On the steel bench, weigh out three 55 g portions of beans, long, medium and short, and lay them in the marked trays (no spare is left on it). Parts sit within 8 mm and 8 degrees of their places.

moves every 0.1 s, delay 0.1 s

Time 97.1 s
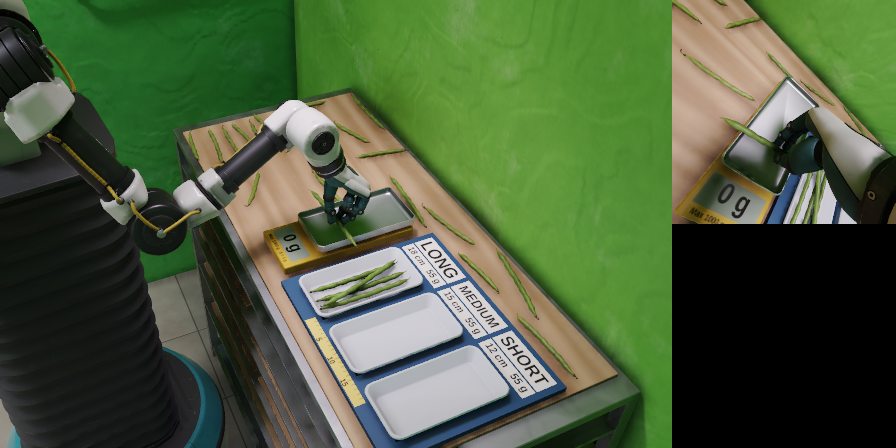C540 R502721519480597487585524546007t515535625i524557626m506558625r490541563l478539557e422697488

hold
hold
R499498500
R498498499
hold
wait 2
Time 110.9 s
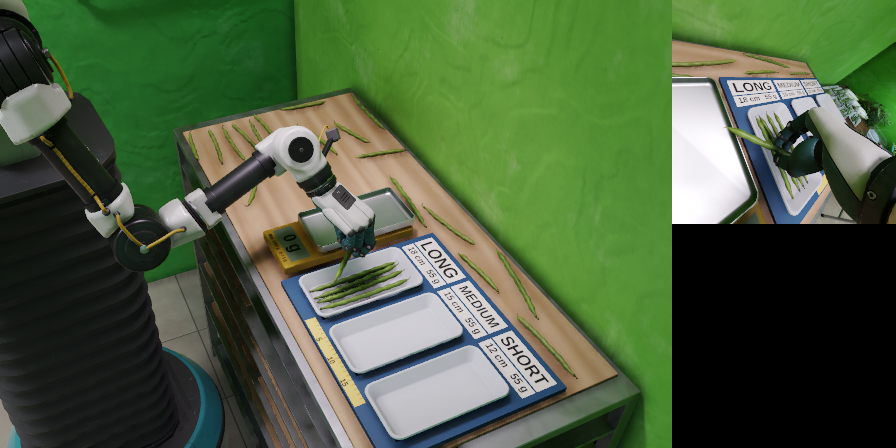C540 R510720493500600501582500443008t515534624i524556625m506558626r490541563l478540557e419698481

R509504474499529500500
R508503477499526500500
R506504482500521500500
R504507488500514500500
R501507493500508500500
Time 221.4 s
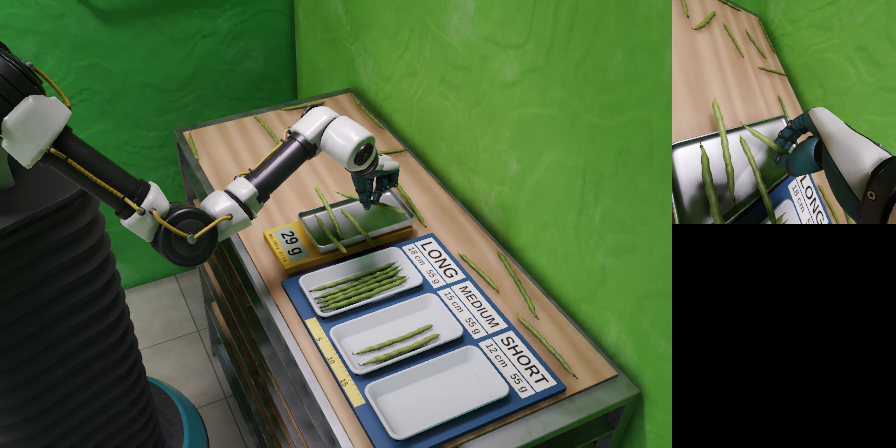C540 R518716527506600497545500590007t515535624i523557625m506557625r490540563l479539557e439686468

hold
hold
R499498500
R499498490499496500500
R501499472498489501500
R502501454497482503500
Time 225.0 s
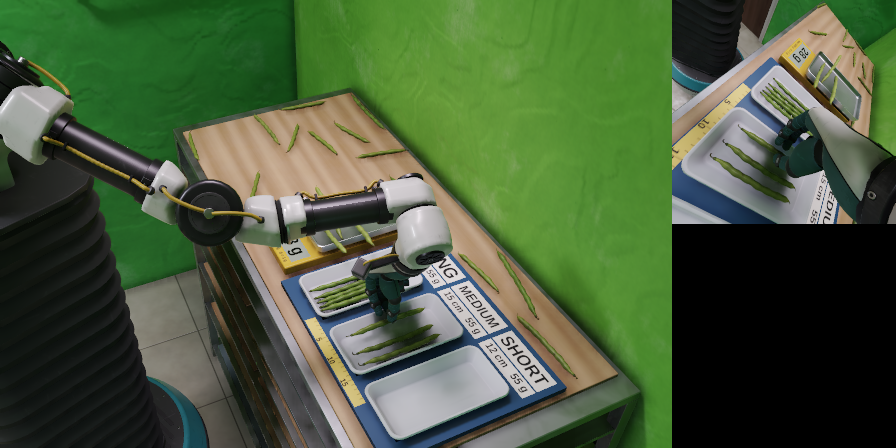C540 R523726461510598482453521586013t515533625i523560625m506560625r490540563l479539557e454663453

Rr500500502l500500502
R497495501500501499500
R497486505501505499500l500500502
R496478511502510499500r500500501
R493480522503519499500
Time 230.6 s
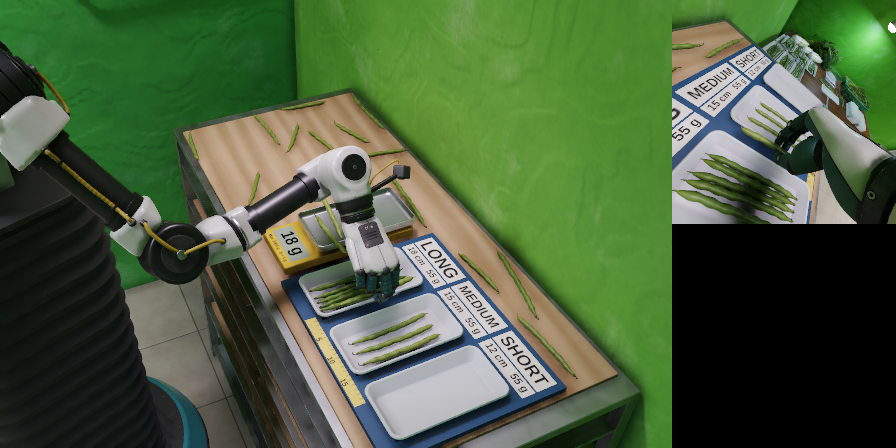C540 R520724470500600500543500410007t515536625i523558626m507557626r490540563l479539557e436688459

hold
hold
hold
R502499492500498500500
R506500484500497500500
R508501480500496500500
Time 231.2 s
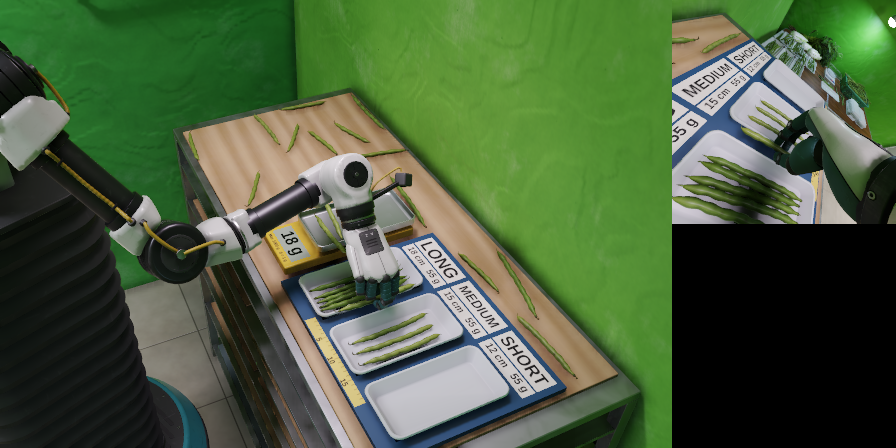C540 R521725467500600500544500410007t515536625i523558626m507557626r490540563l479539557e436687457

R507503481500496499500
R504505487500497499500
R501506494
R499504499
hold
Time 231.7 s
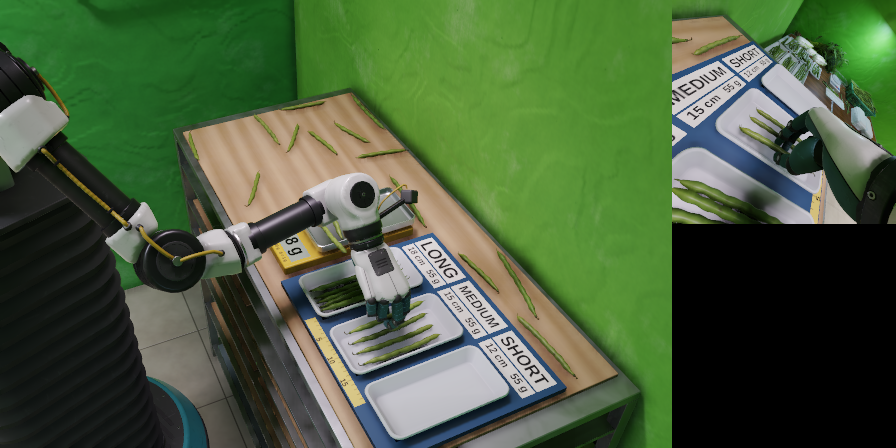C540 R524728460500600500548500412007t515536625i523558626m507557626r490540563l479539557e436686452

hold
hold
Rt500502500i500499500m500499500
Rt500501500i500499500m500499500
Rt500498500i500502500m500502500
Rt500496500i500505500m500504500
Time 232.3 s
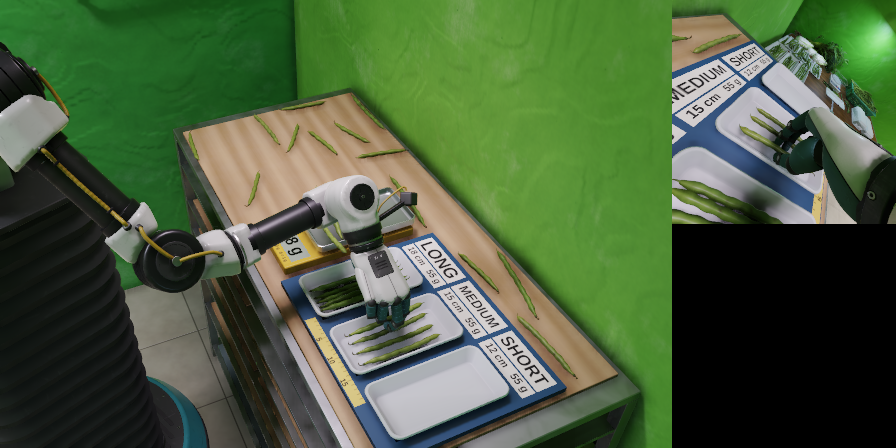C540 R524729460500600500548500412008t515535625i524558626m507558626r490540563l479539557e436686452

Rt500496500m500505500
Ri500502500m500503500r500500501l500500501
hold
hold
hold
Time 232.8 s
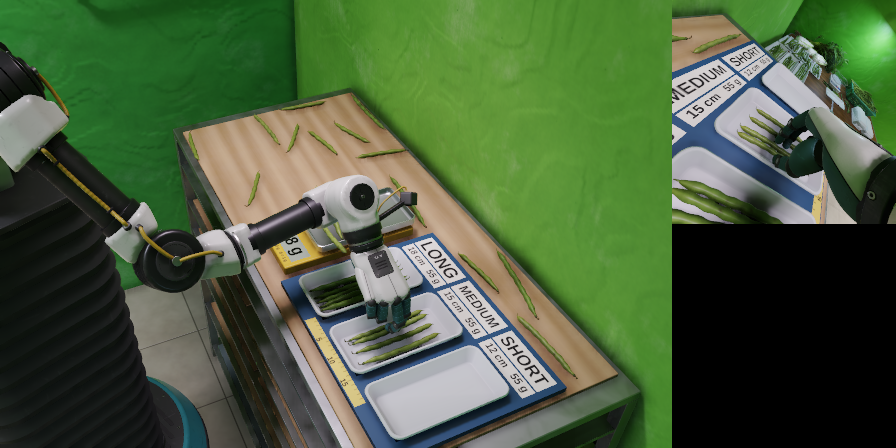C540 R524729460500600500548500412016t515532625i524562626m507562626r490540564l479539558e436686452

Rt500499500
R498491504500497500500t500498499
R495480511501493500500
R490475523502486499500t500499500
R484479538502477498500t500501500m500500499r500500501l500500501
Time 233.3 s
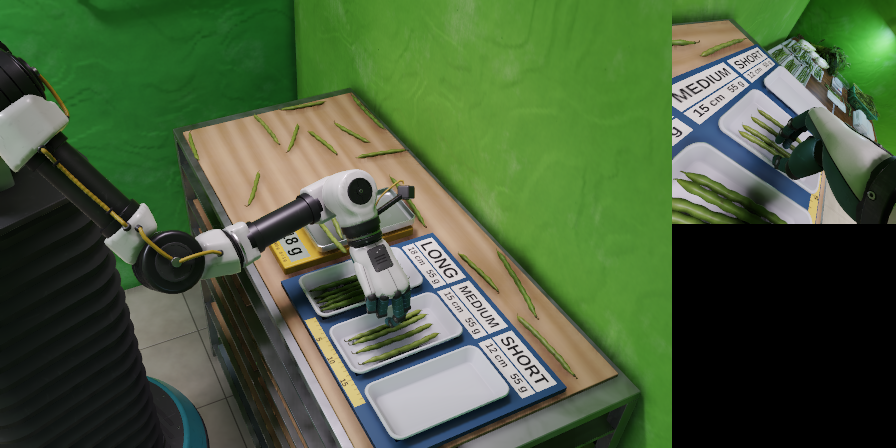C540 R523725463500600500552500415017t515530624i523562626m507562626r490540564l478539558e436686451

R480485549503471499500r500500502
R479489553504468499500
R480491553504468499500t500501500l501500501
R481492551504468500500
R481492552505468501500m500499500
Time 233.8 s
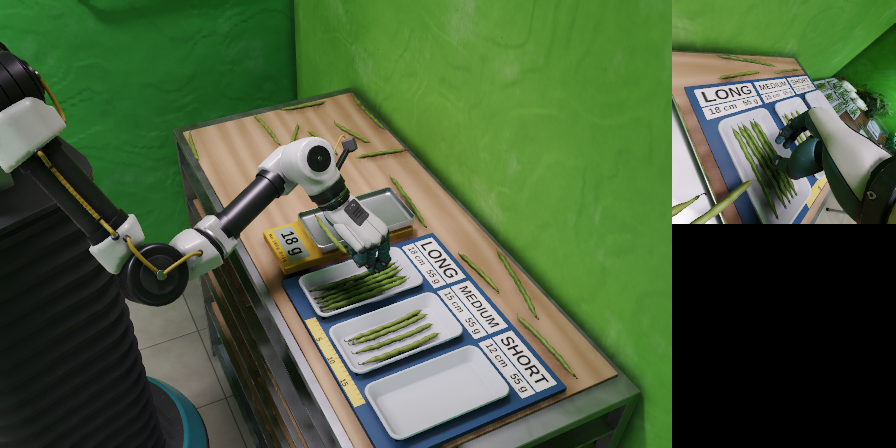C540 R513717490501600507590502457016t515531624i523562626m507562625r490540566l479539559e427692451

R481491552505469501500
R481491552505469501500
R481492550504470501500
R483495546503472502500
R486500540503476502500
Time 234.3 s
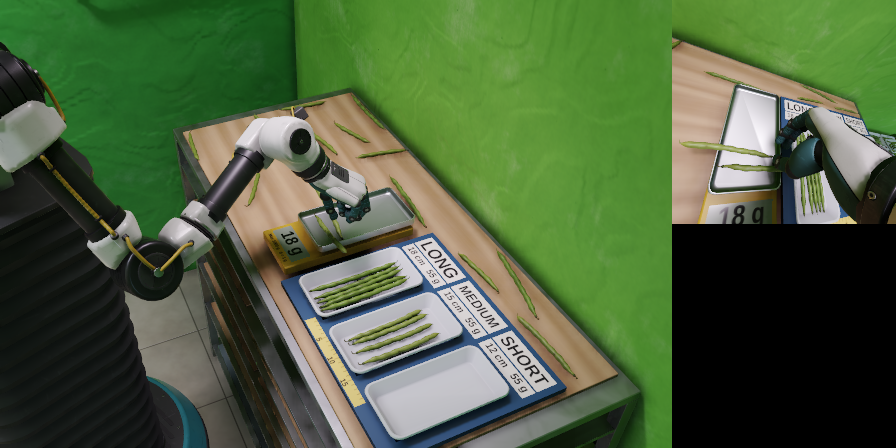C540 R503714515493599512599505509015t515532624i523562626m507561625r490540566l479539559e425696459

R489507530503482501500
R493515516501490501500
R497514505
R499506501
R499500500
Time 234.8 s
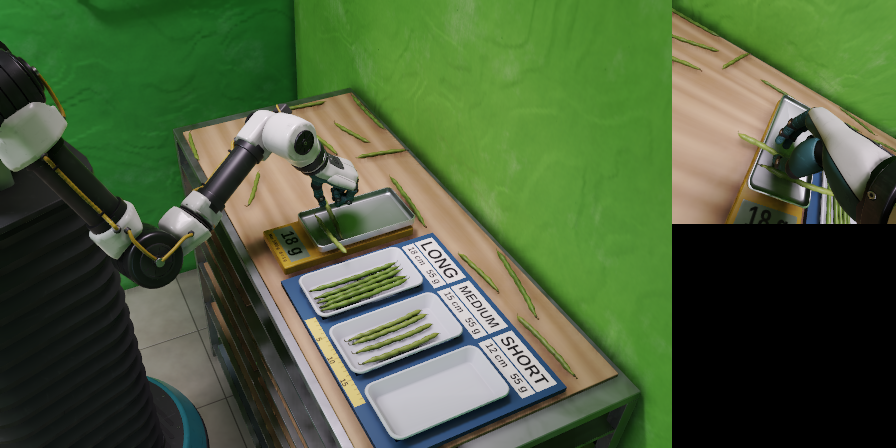C540 R499719528487598512593508536015t515532624i523562626m507561625r490540566l479539559e422698468

hold
hold
R499505500t500498500i500502500m500503500
R499511500
R498511500t500498500
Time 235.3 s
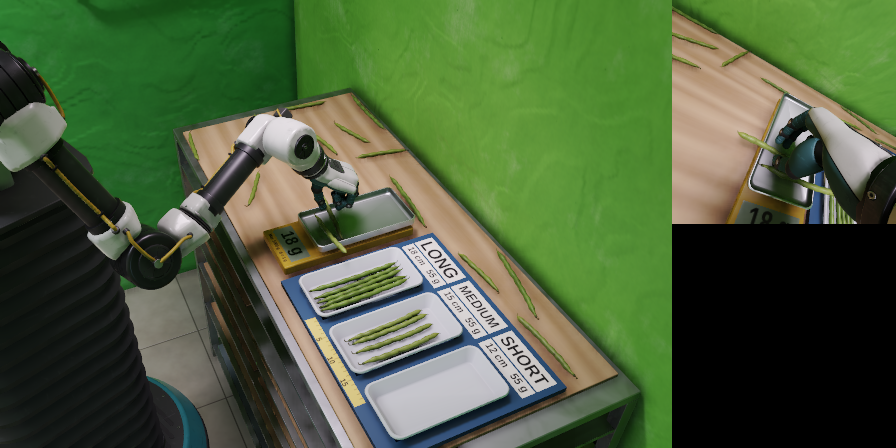C540 R499721528487598512593507536017t515531624i523563626m507563625r490540566l479539559e422698467

R498508500
R499504500
hold
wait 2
Rt500506500i500494500m500495500
hold
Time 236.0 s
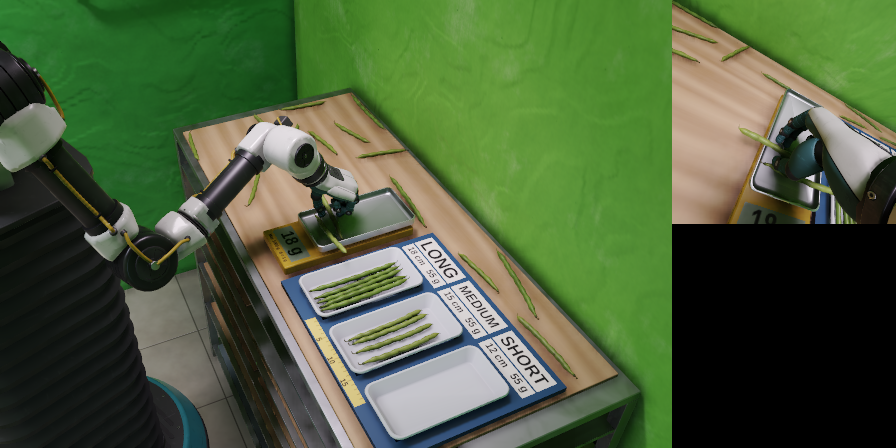C540 R499724528487598513593507536020t515529624i524564626m507564625r490540566l479539559e420699467

Rt500506500i500493499m500495500
Rt500505500i500493499m500495500
Rt500505500i500494500m500495500
Rt500502500i500499500m500499500
Rt501504498i499499499m499499499r500500499l500500499
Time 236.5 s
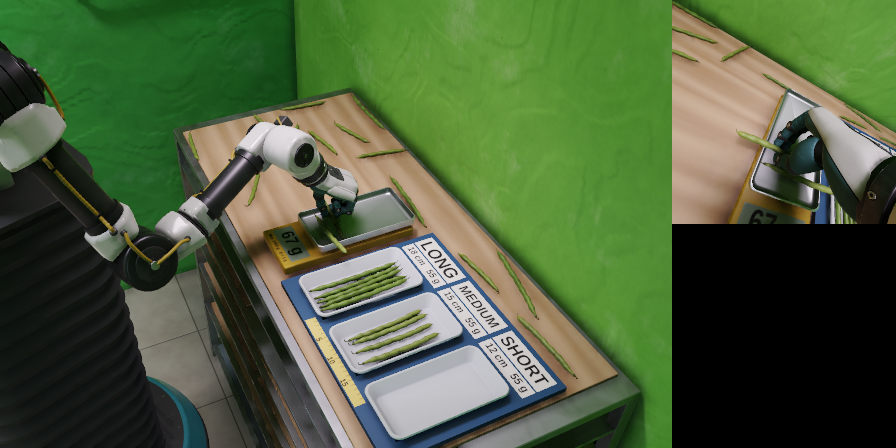C540 R499724528487598513593507536007t515535625i524556626m507557626r490540566l479539559e420699467

Rr500500498l500500498
R499490498500501500500
R501474493500503499500r500501498
R507470479499511499500
R514480458498522499500
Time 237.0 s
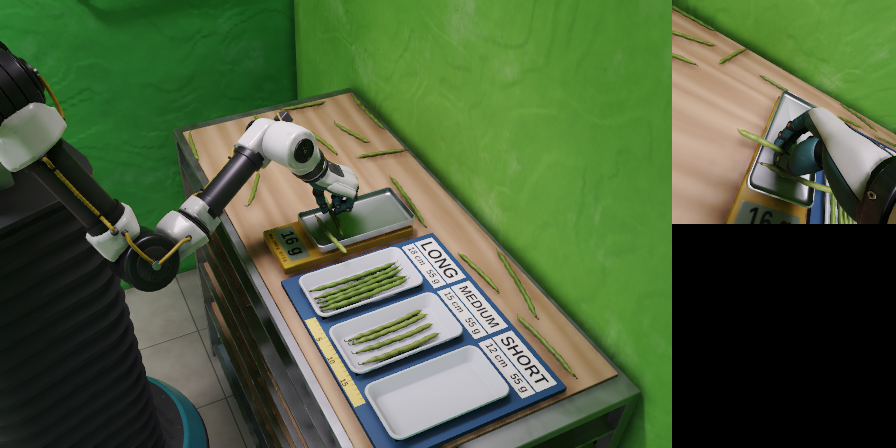C540 R499718526489599513595507532007t515536624i524557626m506558625r490541563l479539558e423697464

R519493443497529498500
R522500439497532498500
R522504439496532499500
R522505439496532499500
R522505441496532499500
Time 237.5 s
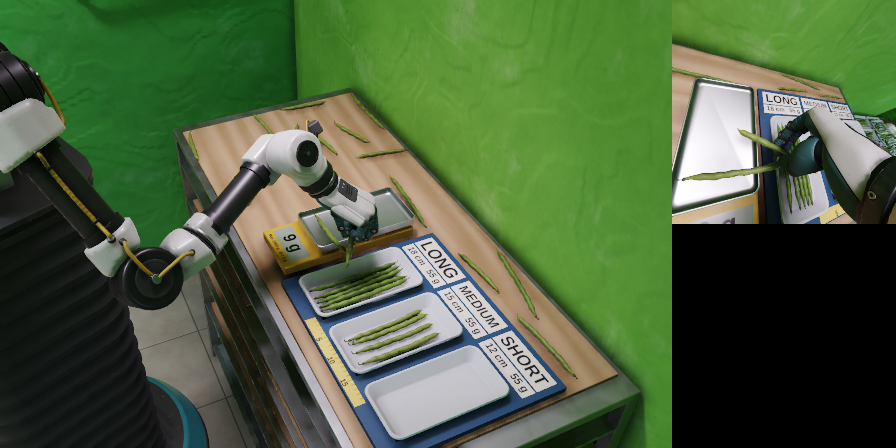C540 R510716498497599512598505483007t515536624i524557626m506558625r490541563l479539557e428690447

R522505440495533500500
R522505440495532501500t499503499i500497499l500501499
R522505442496531501500
R521505446496529501500
R518505452497526501500
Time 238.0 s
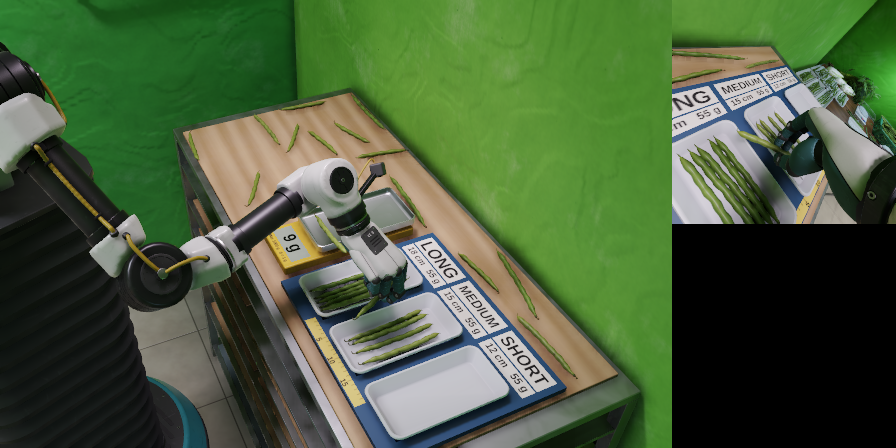C540 R523720465501600504571502430007t514535624i524556626m506558625r490541563l479540557e434682439

R513507462497521501500
R508509475498514501500
R504508487499508501500
R501503496
R499500500
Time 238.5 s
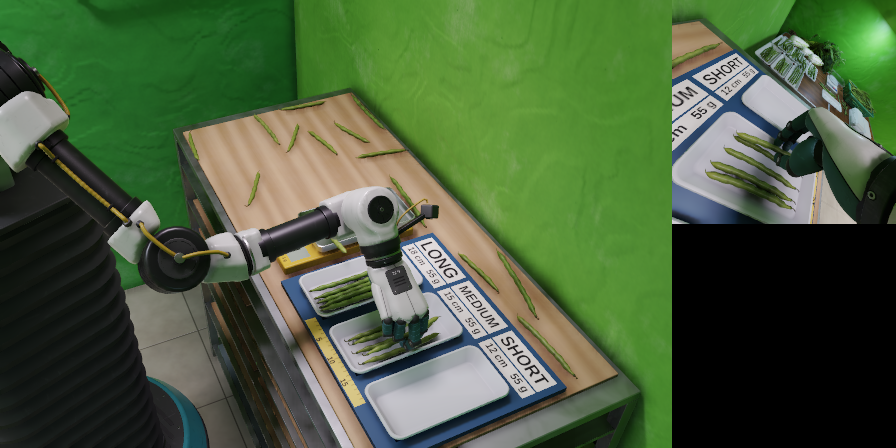C540 R530725447500600501544501410007t514535624i524556625m506558625r490541563l479540557e440679445

hold
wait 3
R499498501t501504499
hold
R499498501
hold
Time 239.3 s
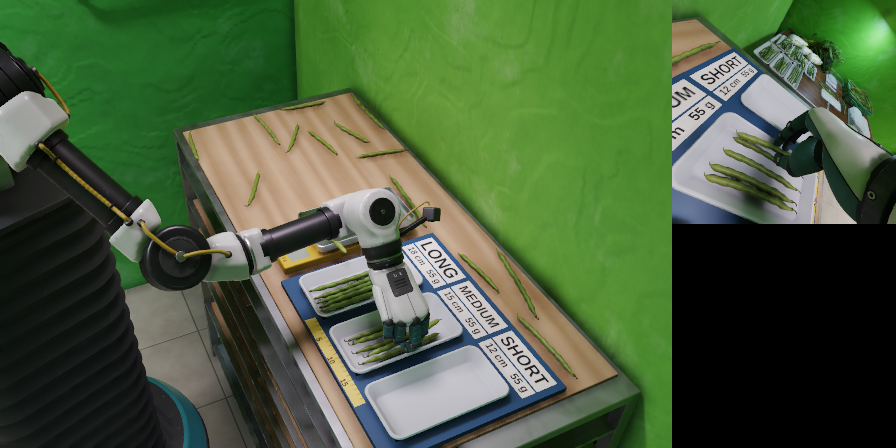C540 R530725447500600500544500410007t514535624i524556625m506558625r490541563l479540557e440679446

hold
R495500508500502499500
R492501516500504499500
R490503520500505500500
R491505518500505500500
R494507512
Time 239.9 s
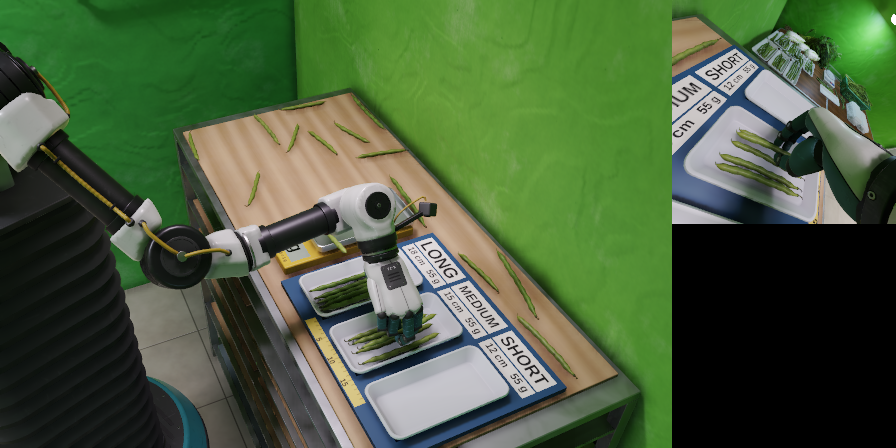C540 R528726452501600500539500408007t514535624i524556625m506558625r490541563l479540557e439682450

R497508505
hold
hold
R499498500
hold
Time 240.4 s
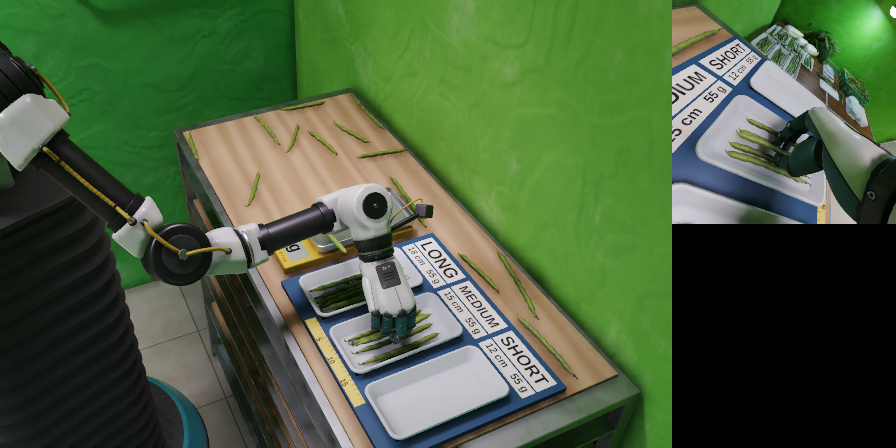C540 R527730455500600500537500407007t514535624i524556625m506558625r490541563l479540557e439684454

Rt501503499i499499499
Rt500501500i500499500m500499500
Rt500499500i500501500m500501500
Rt500497500i500503500m500504500
Rt500496500i500504500m500504500
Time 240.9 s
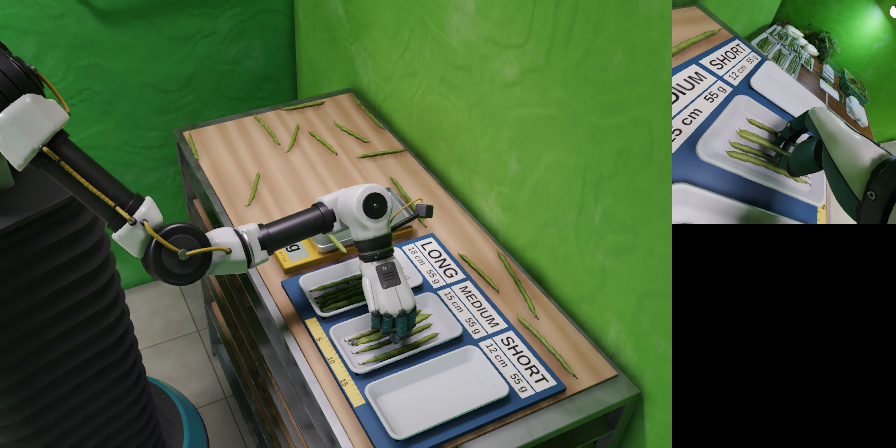C540 R527730455500600500537500407009t514534624i524557626m506559626r490541563l479540557e439684454

Rt500497500i500505500
Rt500499500r500500502l500500501
Rt501500500l500500502
R498496501
R495485507499495501500r500499501
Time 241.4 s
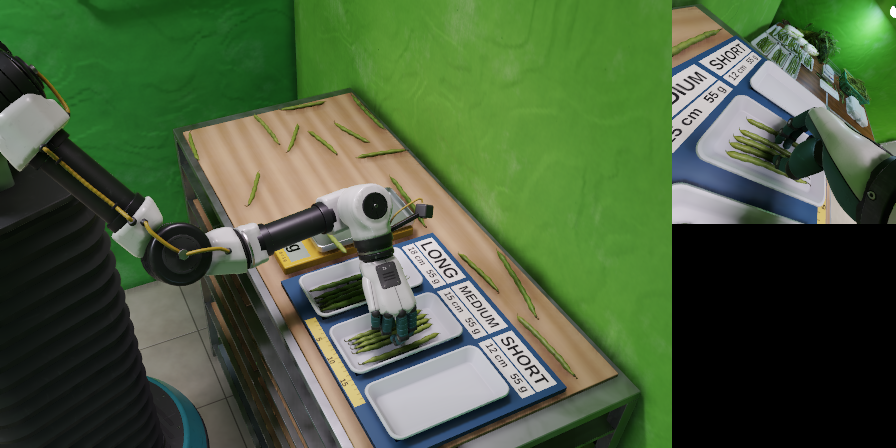C540 R527730455500600500537500407016t515531624i524562625m506562626r490541565l479540558e439684454

R491475516499488501500r500499501l500499501
R485476528499478502500
R480482538498470503500
R478487543498466503500
R478489544498466502500
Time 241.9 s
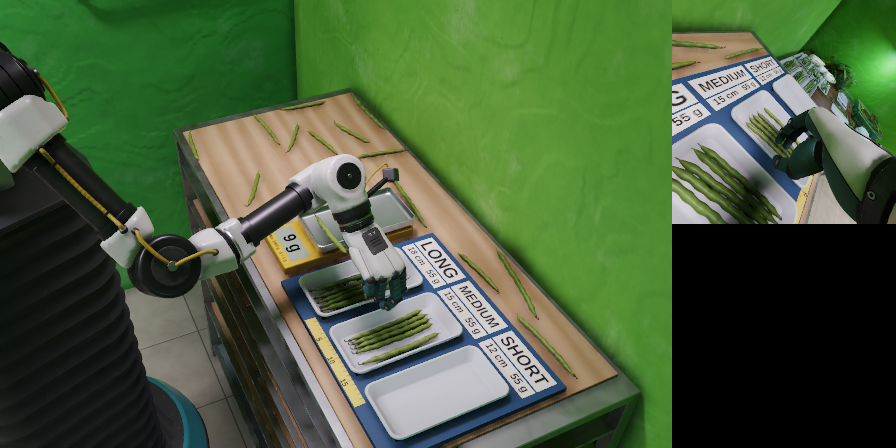C540 R520720469497600497568500427016t515531624i524562625m506562626r491540566l478539559e435686449

R479490543497466502500
R479491544497466502500
R478491543497466502500
R478491543497466501500
R478491543497466500500
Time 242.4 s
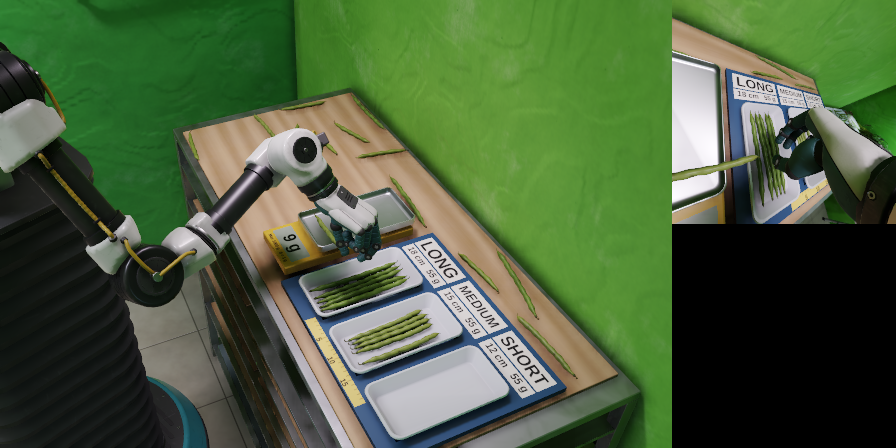C540 R508716491498599489598500482016t515531624i524562625m506562626r491540566l478539559e426693451

R478493542497467500500
R480497537497471500500
R484501531498476500500
R489510521499484500500
R494516510499491499500
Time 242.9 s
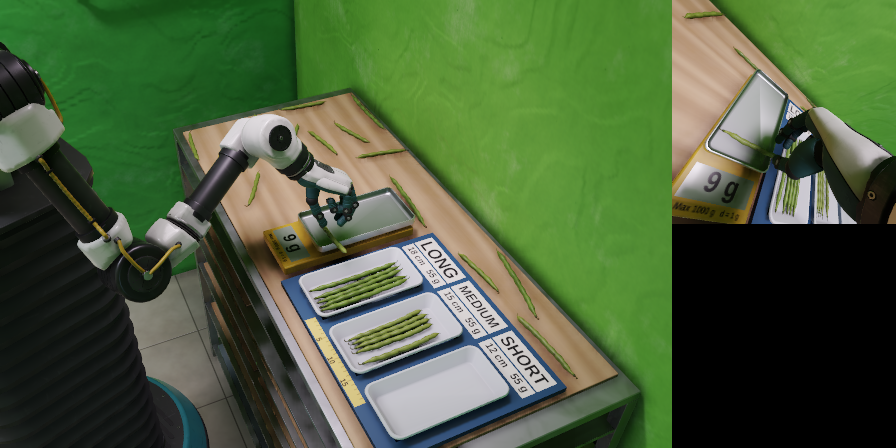C540 R499715511505599485594500535016t515531624i524562625m506562626r491540566l478539559e419699461

R497512503
hold
hold
hold
R499505500500499501500t500498500i500502500m500502500
R499511500500498501500
